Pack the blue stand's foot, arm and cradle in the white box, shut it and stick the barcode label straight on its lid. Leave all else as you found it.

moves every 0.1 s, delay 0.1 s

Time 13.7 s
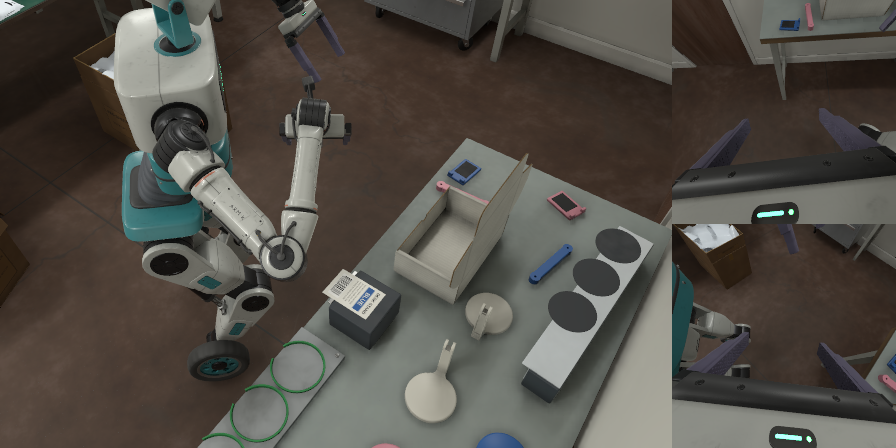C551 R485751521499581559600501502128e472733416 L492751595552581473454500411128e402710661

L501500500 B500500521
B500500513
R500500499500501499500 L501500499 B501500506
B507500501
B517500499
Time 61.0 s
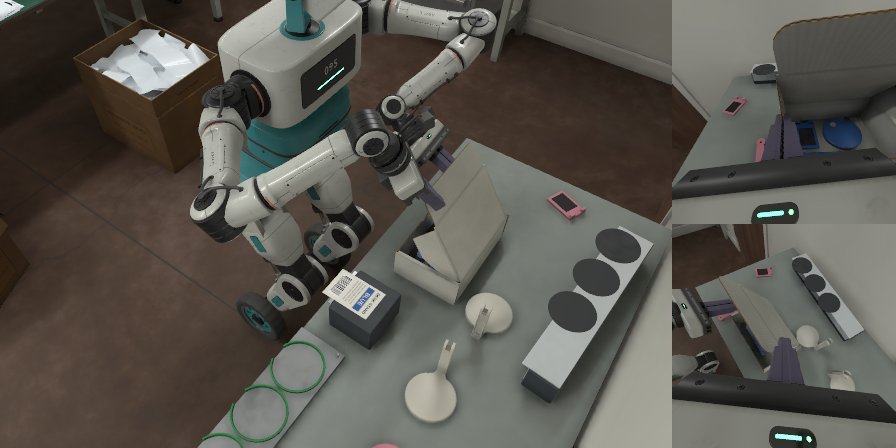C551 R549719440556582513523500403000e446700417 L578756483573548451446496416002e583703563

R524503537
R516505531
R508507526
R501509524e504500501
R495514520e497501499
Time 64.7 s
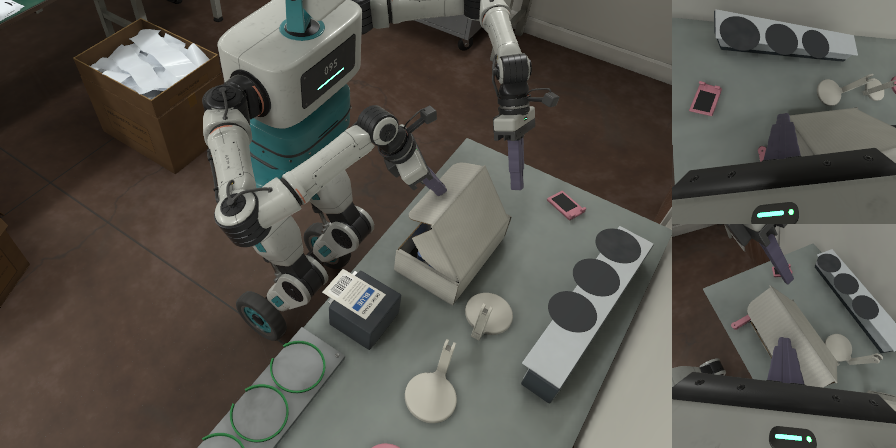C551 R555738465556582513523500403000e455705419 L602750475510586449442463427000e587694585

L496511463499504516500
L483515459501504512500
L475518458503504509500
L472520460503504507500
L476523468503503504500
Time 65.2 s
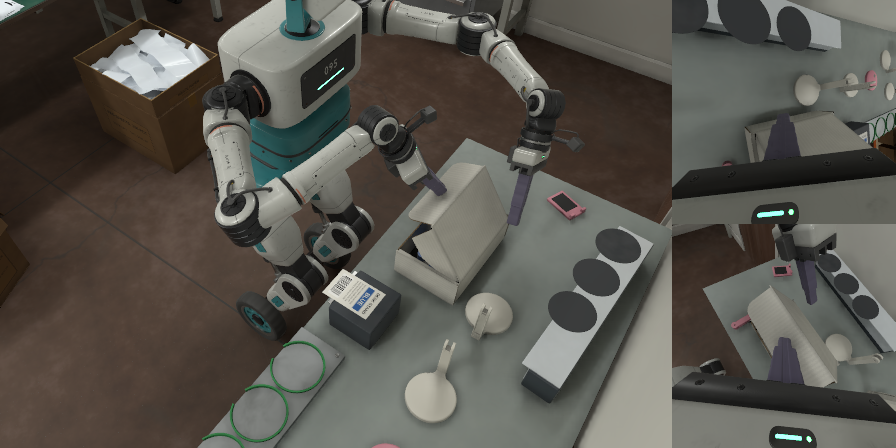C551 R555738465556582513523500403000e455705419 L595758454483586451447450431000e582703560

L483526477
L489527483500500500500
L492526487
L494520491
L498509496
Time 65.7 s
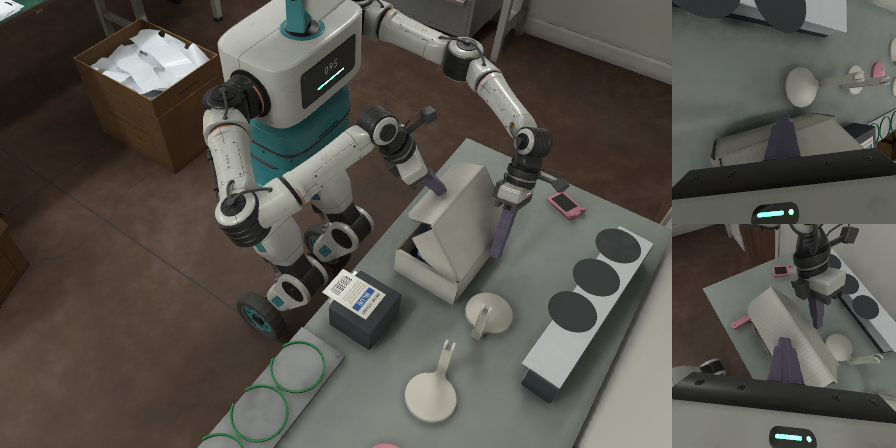C551 R555738465556582513523500403000e455705419 L586771443479586453447450431000e573710545

hold
hold
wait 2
R499510500 L496500502500501500500
R498518502500502500500 L493501504
R498522503500503500500 L495501504500501501500
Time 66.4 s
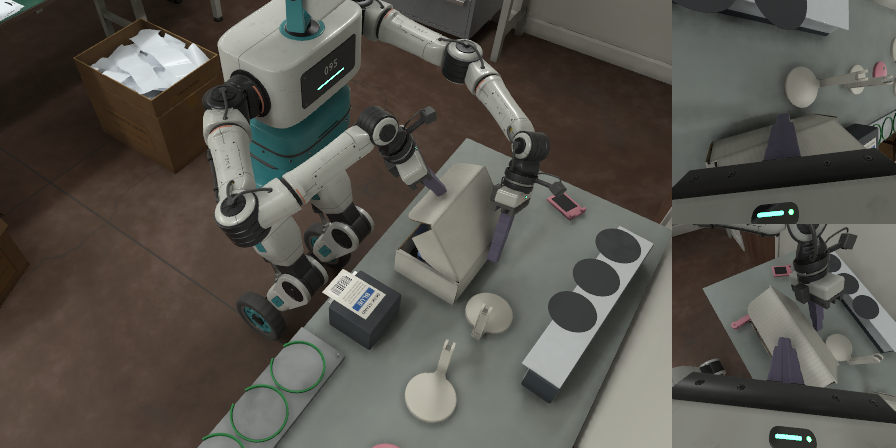C551 R554739465556582513523500403000e455706419 L585773443480586453447450432000e573711545

R498523503
R497523503
R496523503
R497523502 L498501500
R498521500
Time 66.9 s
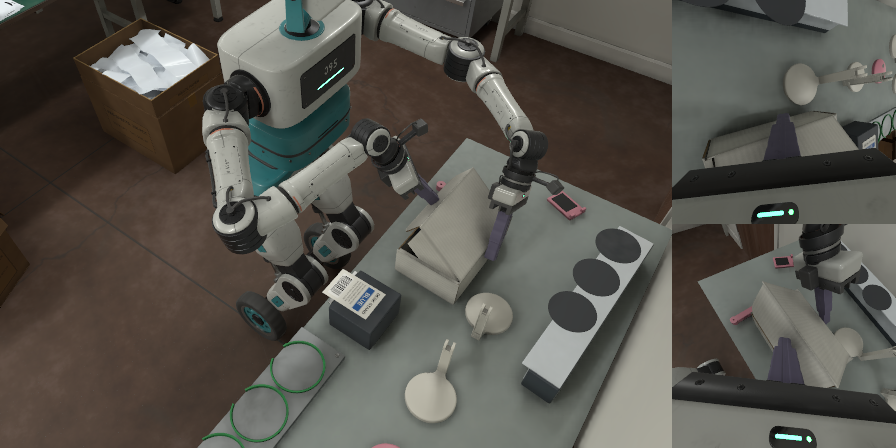C551 R552750468557581512520500402000e453711418 L585772444479586453447450432000e574711546

R500514499
R502507497499501501500
hold
hold
hold
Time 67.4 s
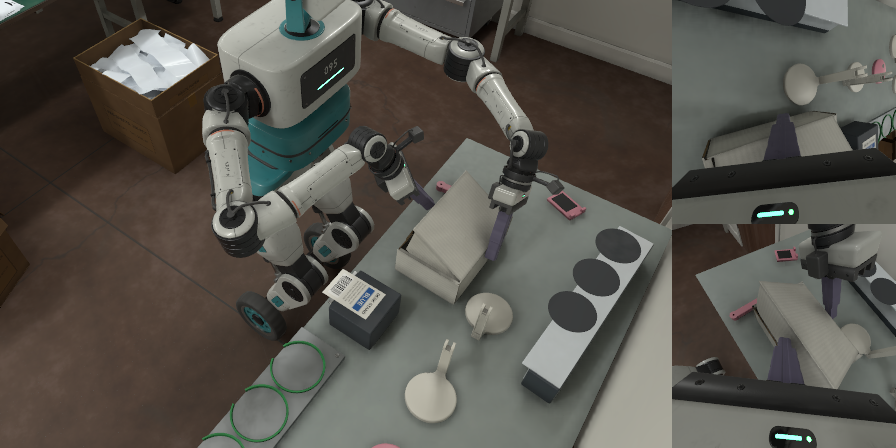C551 R551755469556582512520500402000e452713418 L585772444479586453447450432000e574711546

R503509498
R503515499
R502518500
R499518501
R495515504
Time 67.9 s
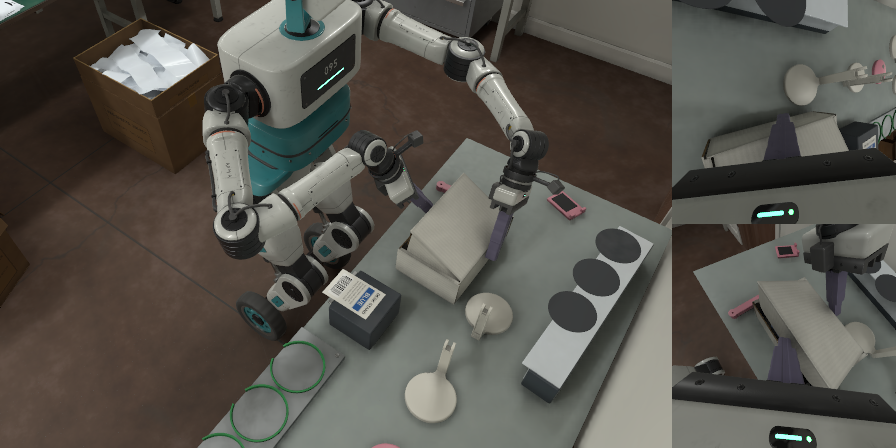C551 R551759470556582512520500402000e452715418 L585772444479586453447450432000e574711546

R492509507e496501499
R493493505
R498475501 L500499501
R510469491 L507489503
R521473482 L515478507500500499500
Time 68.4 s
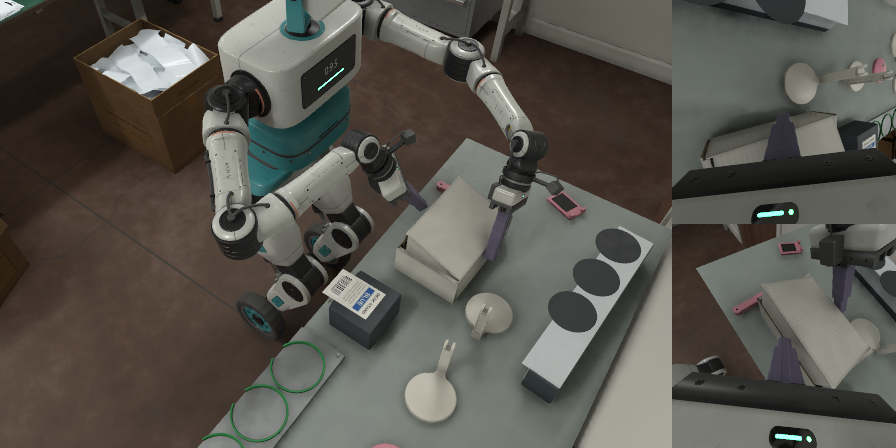C551 R548758472557582511520500402000e451714418 L584773444478586453447450432000e574711546

R523492482 L515471517500502495500
R518513486 L508468528500504491500
R511523491 L501469535499504488500e523473545
R506524494 L496473538499505487500e518471548
R502523497 L492479542499505487500e514476548
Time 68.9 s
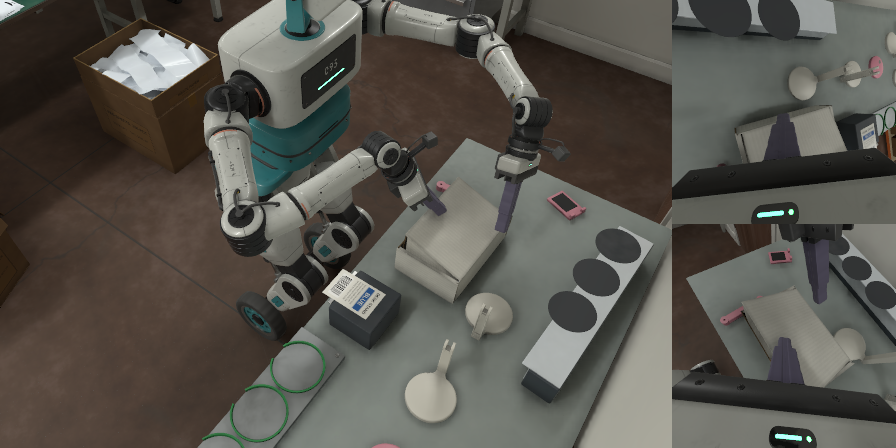C551 R557756465556582512520500402000e456713419 L589757455488588453438456435000e582701560

R499520500 L491484544499505486500e510481547
R498517501 L490489545499506486500
R497516502 L489495545500506486500
R498510502 L490499546500506486500
L490501546500506485500
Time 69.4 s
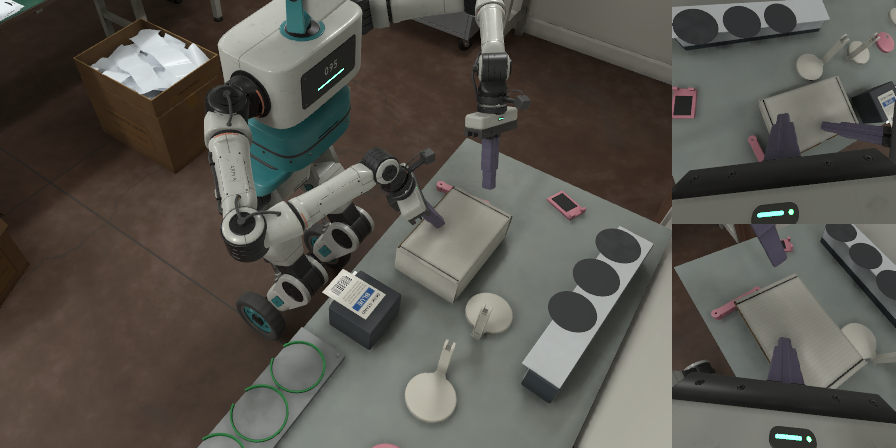C551 R557766464557582511520500402000e454718419 L584749479507587451422474443000e587691587

R499503501 L490503546500506485500
L491505544500506486500
L493505536500505488500
L495504526500503491500
L497502513
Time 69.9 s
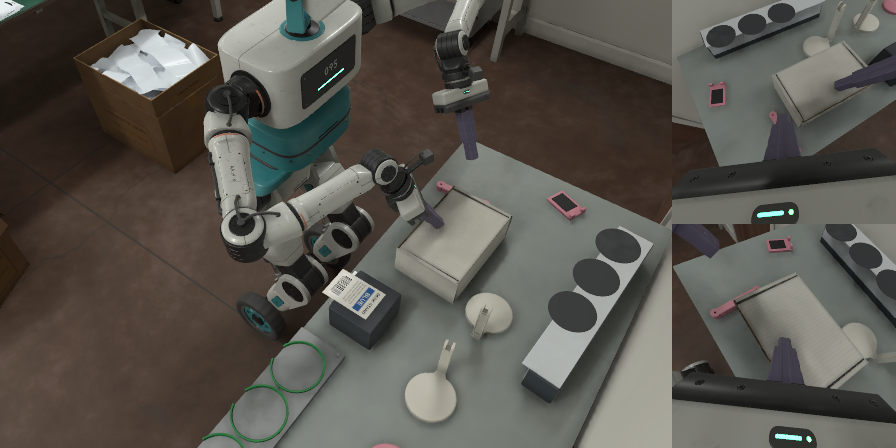C551 R557767464557581511520499402000e454719419 L579750503525582448413496452000e585691609

hold
hold
hold
hold
R497489499499499501500e500491499
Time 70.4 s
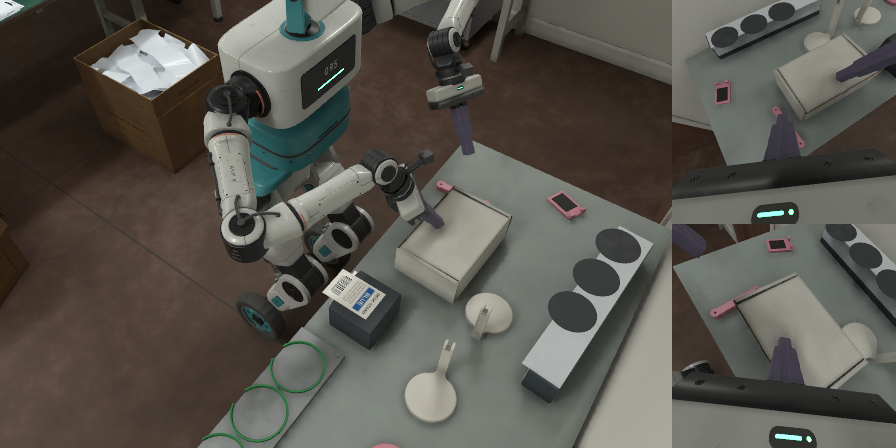C551 R557767464557581511520499402000e454719419 L578751507528581448412500452000e584692612

R495476496496497501515e500483498
R494474489491494500500e496483497
R490482485488491500526e492486497
R489488483486491499500
R488493482486491499537
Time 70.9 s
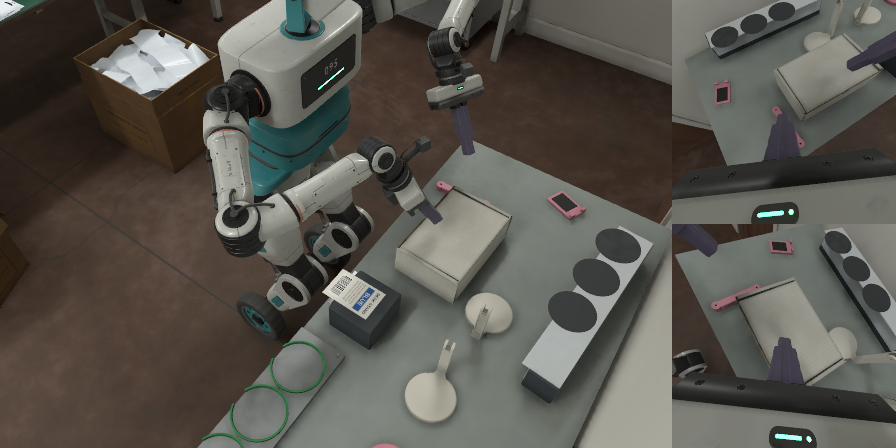C551 R554758460556583506528488405000e452712418 L578751506527581448412499452000e584692612

R488494482486490500500
R489494482485490500512
R489494482485491500500
R489494483486491500511
R489494482486491499500
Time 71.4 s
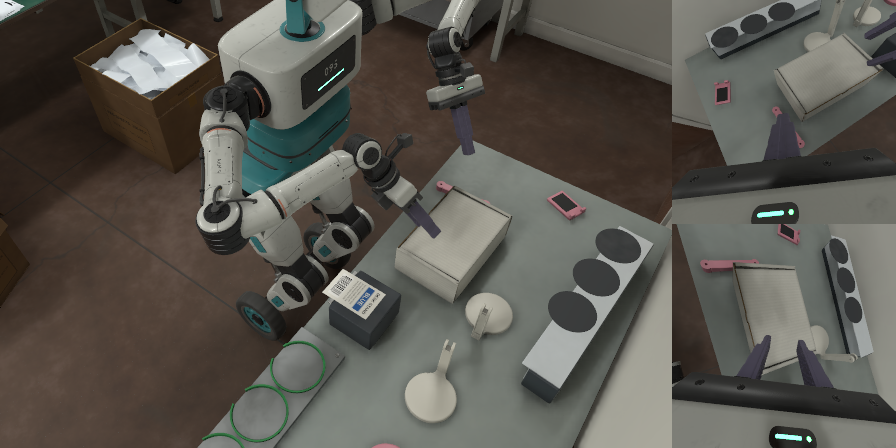C551 R548754450557582493544462418049e445708417 L578751506527581448412499452000e584692612

R489494482485491499507
R489493483485490500500
R489493483486490500500
R489494482486491500500
R489494483486491500500
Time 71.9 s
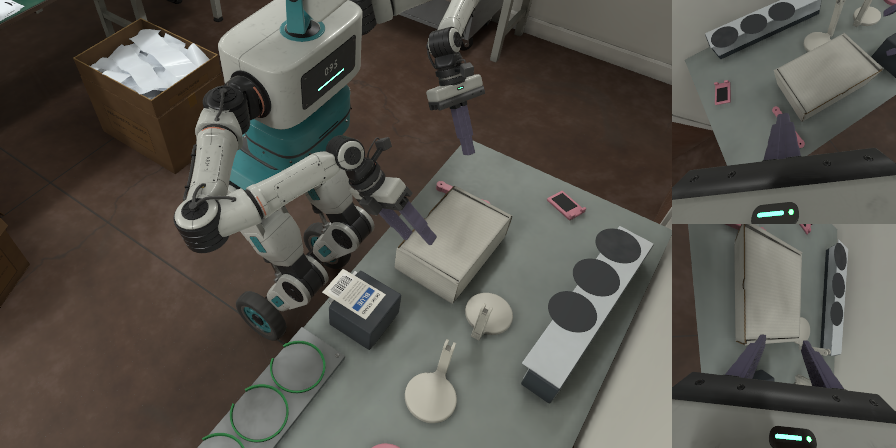C551 R542750441561577482557442441067e435707417 L578751506527581448412499452000e584692612

R489493483486491499500
R490493484486491499500e478497503
R491495487488493500500e483495503
R494496490491495500500e487498502
R497498494496497500500
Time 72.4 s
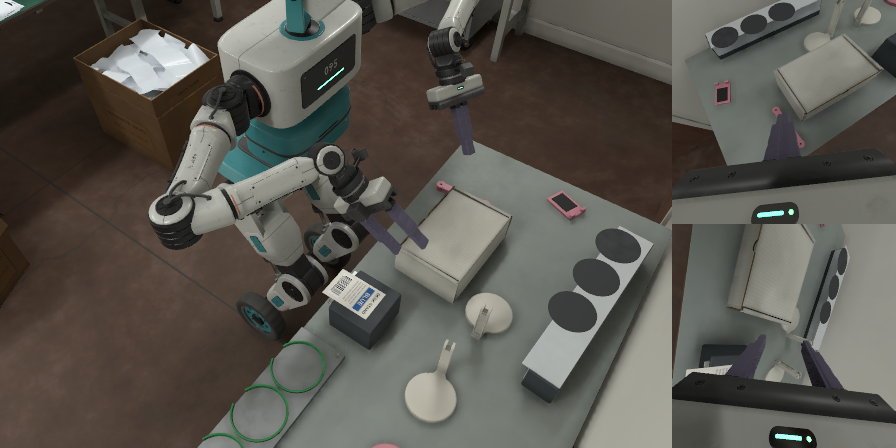C551 R536747432565571473563429469067e424705418 L578751506528581448412500452000e584691612

hold
R500500500500500500500
hold
B500500499
B495500489
B486500472
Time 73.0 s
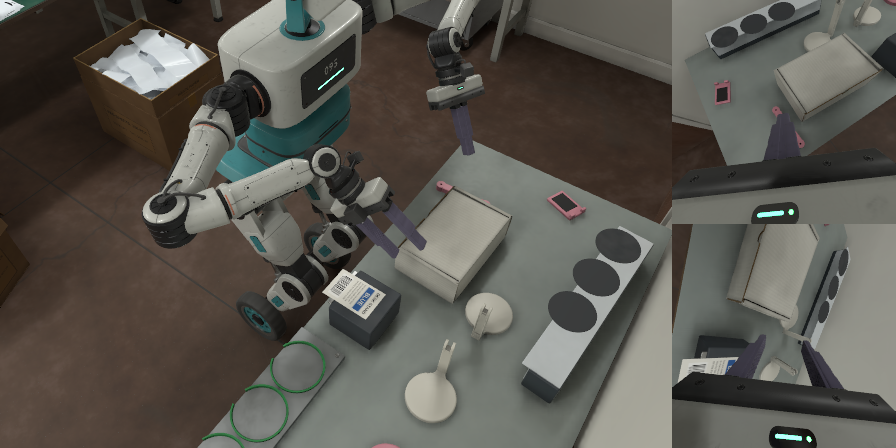C551 R535746430566569472564428473067e422705419 L578751506527581448412499452000e584692612

R498499500 L499499500500501499500 B476501456
R497498500 L498499500 B470502445
R498499500 B469502442
B472501447
B479501459
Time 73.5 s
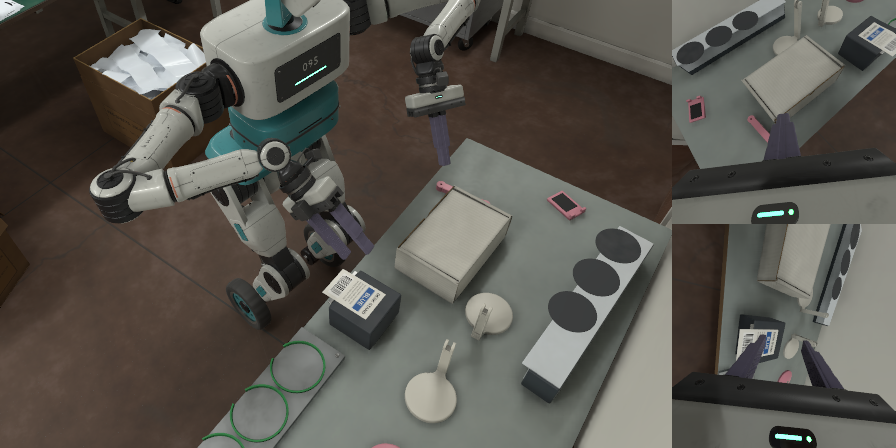C551 R504746429561569461559428463067e391705436 L560751496519581444405500469000e583692600

B489500477
R503501500
L502501500
hold
hold
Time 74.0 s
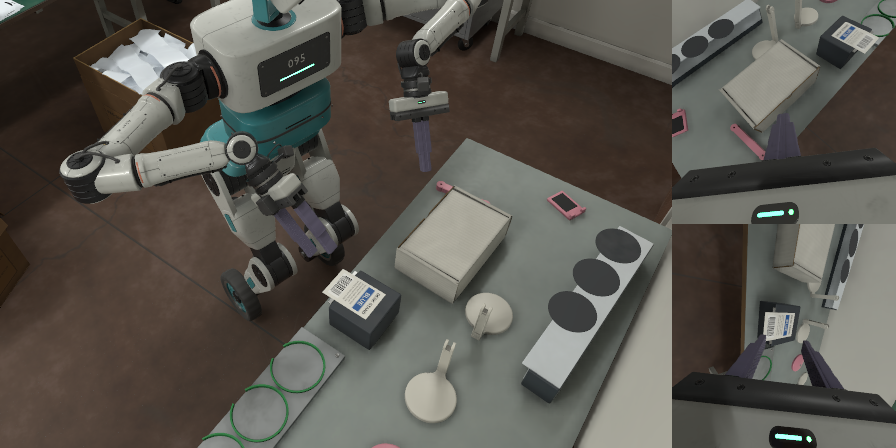C551 R490746429557569457555428458067e378706446 L551751493514581443403500476000e582692594

hold
hold
hold
R501512502
R502524502
R508529497
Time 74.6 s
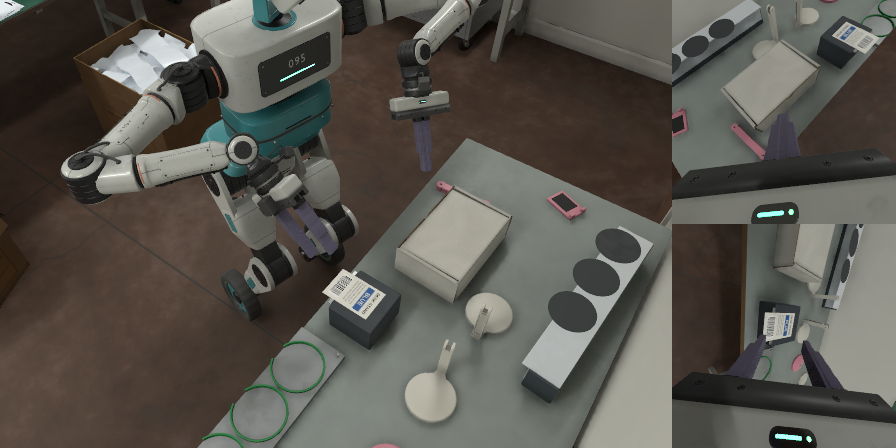C551 R490748430557569457555428458067e378706446 L551751493514581443403500476000e582692594

R514529491
R516524490
R514518490
R511514491
R509512492
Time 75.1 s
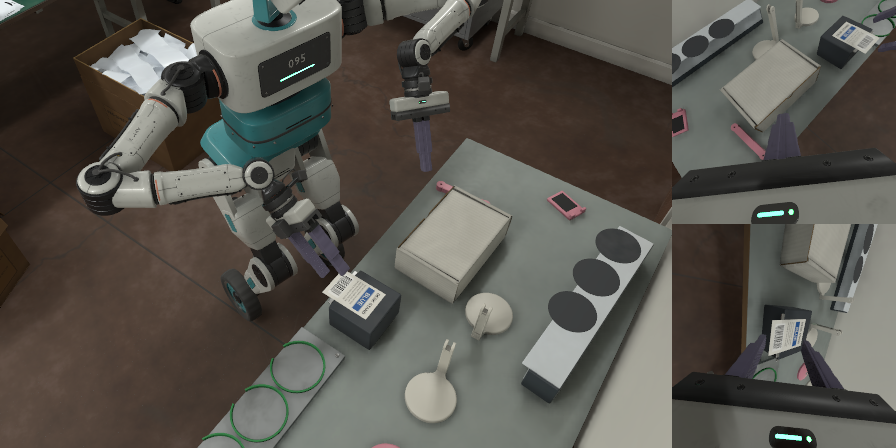C551 R497762426557570457555428458067e384712443 L551751493514581443403500476000e582692594

R506507496
hold
hold
R500500500500500500460
R500500500500500500460
R500500500500499500460
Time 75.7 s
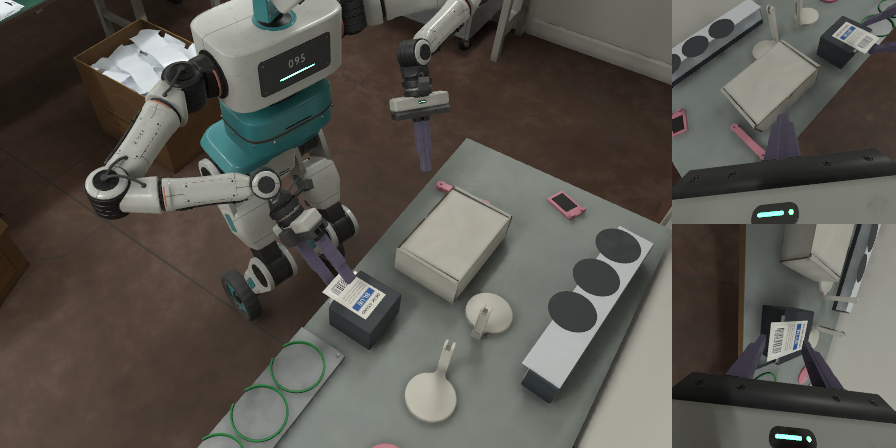C551 R500765424557569457555428458067e387713442 L551751493514581443403500476000e582692594

hold
R500499499500500500460
R502499497500501499471
hold
R499500501500500500500
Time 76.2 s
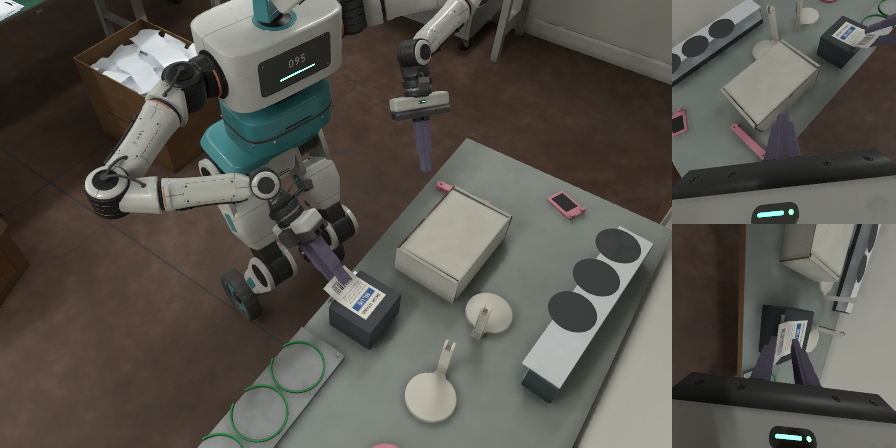C551 R500765423558570457556428458027e386713442 L551751493514581443403500476000e582692594

hold
R500500500
hold
hold
hold
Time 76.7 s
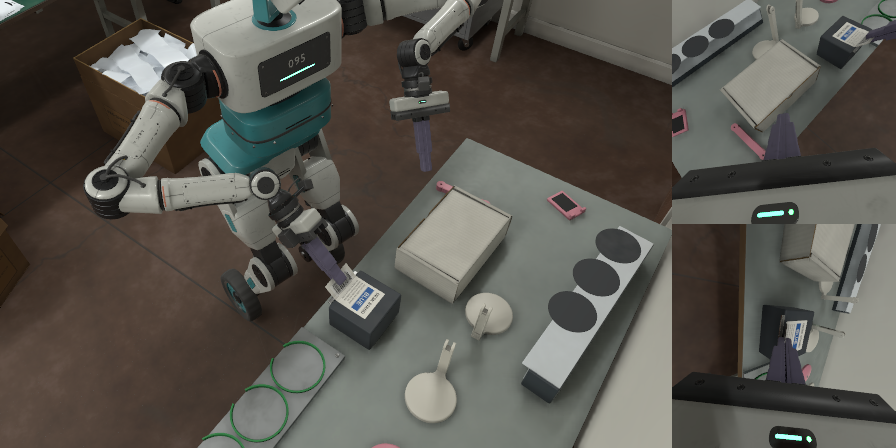C551 R499765424558569457555428458000e386713442 L551751493514581443403500476000e582692594

R501491499 L509501492500506500500
R503483498 L518502484500512500500
R505478497 L524503480501515500500
R506476496e505487497 L527503477500517500500
R507473494 L528502475500519500500e501505493
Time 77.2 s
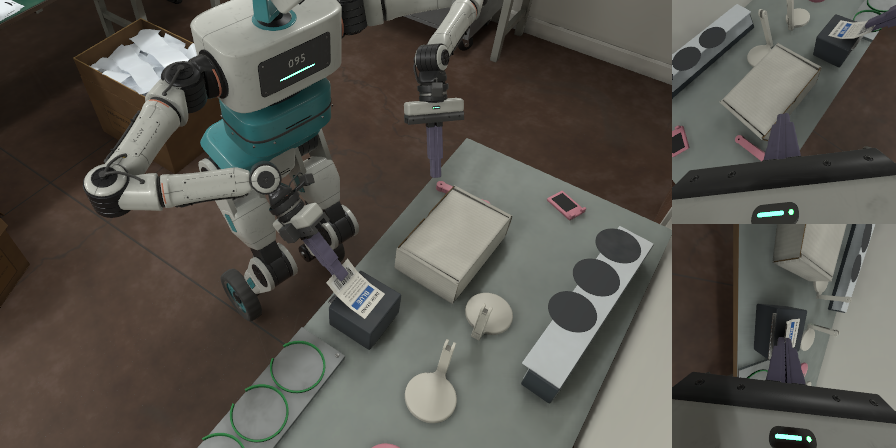C551 R501759423558570457556428458000e387711442 L557752487505581442400500491000e583694595

R511471494 L528502475500519500500
R520473500 L528503476500519499500
R530478508 L529505477500518499500
R538487518 L530503476500518499500
R543495526499501500500 L529502477500518499500
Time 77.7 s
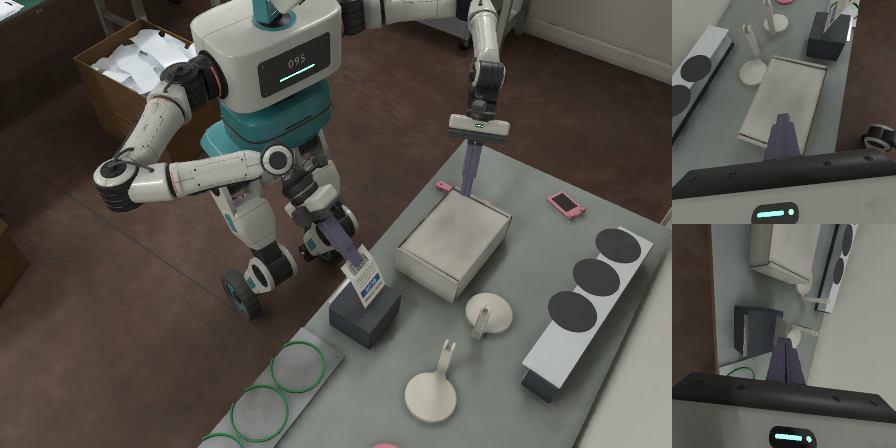C551 R510745423558570457556428458000e397704439 L573754474485582445403499526000e583698586

R545498529 L523502481500515499500
R545498529500501499500 L518502486499511499500
R544498529500501499500 L510501493499506499500
R544498530500501500500 L504500498
R544499530
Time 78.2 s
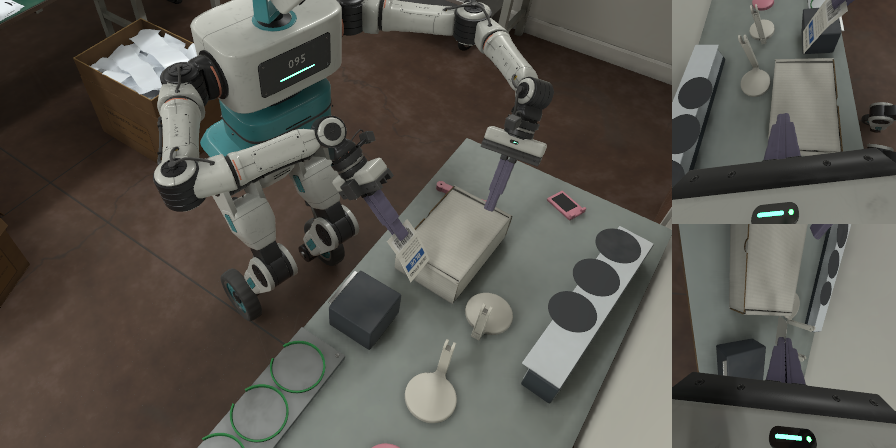C551 R534743438557569456555428457000e427703439 L584755465472582450413500549000e581702570

R544498530
R544498529500501499500
R543498528
R536499524
R527499518
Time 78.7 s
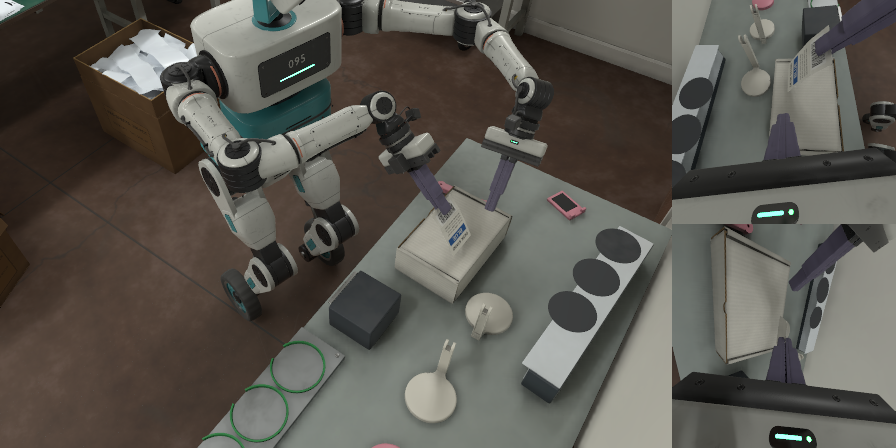C551 R558742454556570455554428456000e454701450 L584754465472582450413500549000e581702570

R514499509
R504500503
R500500500
hold
R500502500
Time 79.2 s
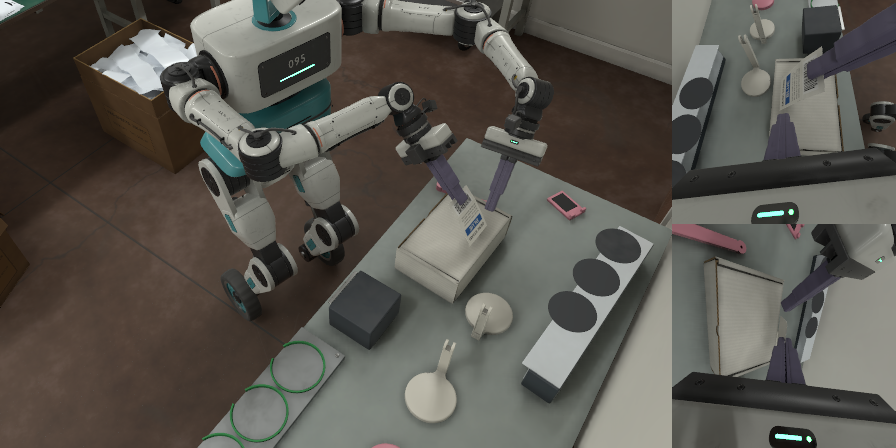C551 R566742460556569455554428456000e462701455 L584754465472582450413500549000e581702570

R500512501
R499522502
R495525505
R491522508 L499501498
R490520508 L493506492
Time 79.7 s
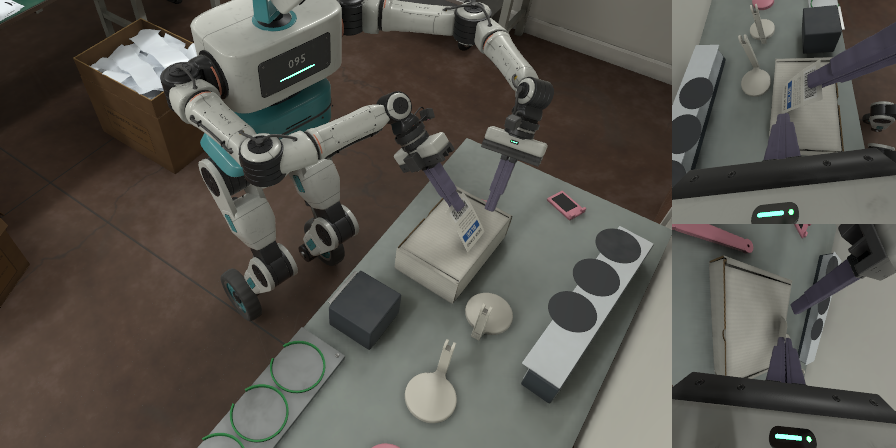C551 R565750461556569455554428456000e461705455 L584755465472582450413500549000e581702571

R491520507 L486511484
R494519505 L481515477
R496517503 L480517475
R497516503 L482516478500500500500
R498515502 L487515484
